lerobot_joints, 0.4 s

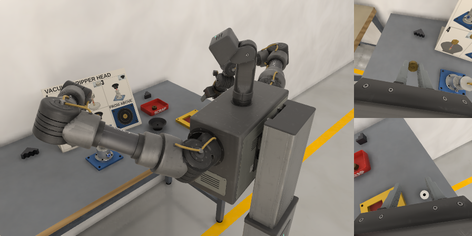R joints 108 78 -119 128 -65 -43 -21, 478 -508 83, 59 -27 -76, -42 -91 -1, 60. L joints 124 41 -123 108 -60 -17 143, 645 328 221, 64 7 -76, -10 -98 -18, 22. Torso joints 710. Base. Camera -357 896 968, 51 -68 -53, -80 -60 0
{"right_j1.pos": 107.7, "right_j2.pos": 77.6, "right_j3.pos": -118.7, "right_j4.pos": 128.4, "right_j5.pos": -64.5, "right_j6.pos": -42.7, "right_j7.pos": -21.4, "right_grip.pos": 54, "left_j1.pos": 123.8, "left_j2.pos": 41.3, "left_j3.pos": -122.7, "left_j4.pos": 107.9, "left_j5.pos": -59.7, "left_j6.pos": -17.1, "left_j7.pos": 143.2, "left_grip.pos": 20, "t1.pos": 709.6, "forward.pos": 0.0, "left.pos": 0.0, "turn_left.pos": 0.0}

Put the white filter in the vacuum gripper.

{"right_j1.pos": 105.9, "right_j2.pos": 80.5, "right_j3.pos": -119.5, "right_j4.pos": 129.6, "right_j5.pos": -64.8, "right_j6.pos": -45.4, "right_j7.pos": -19.8, "right_grip.pos": 54, "left_j1.pos": 124.0, "left_j2.pos": 41.3, "left_j3.pos": -122.7, "left_j4.pos": 108.1, "left_j5.pos": -59.9, "left_j6.pos": -17.2, "left_j7.pos": 143.4, "left_grip.pos": 12, "t1.pos": 709.6, "forward.pos": 0.0, "left.pos": 0.0, "turn_left.pos": 0.0}
